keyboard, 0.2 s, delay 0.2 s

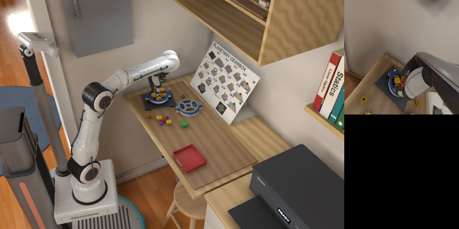R -85 1131 1469, -1 100 -1, -44 1 90, 22, tips 21 36 176, 22 97 178, 9 62 105, -14 57 94, -30 56 84. Base. Camera 1245, 1 67 75, 100 -1 0

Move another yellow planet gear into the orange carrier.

> d4 f4 s17 e8
